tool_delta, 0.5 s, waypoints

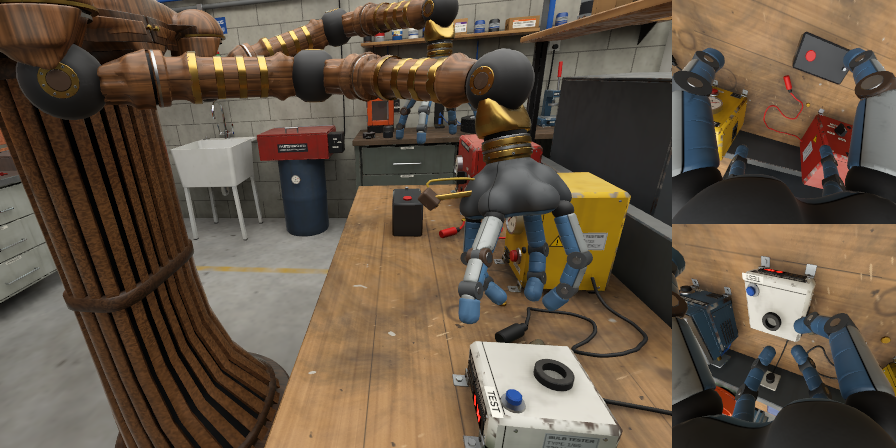R 235 283 407, 7 94 -34, 74 17 65, 150, tips 0 -140 159, 33 0 179, 0 30 179, -33 0 179. L 258 144 943, 1 100 -7, -81 5 58, 195, tips 0 110 179, 110 0 179, 0 -110 179, -110 0 179. Camera 442, -2 38 93, 100 6 0

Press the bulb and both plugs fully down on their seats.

R494565550506496429501t500500500i500500500m500500500r500500500 L500500501
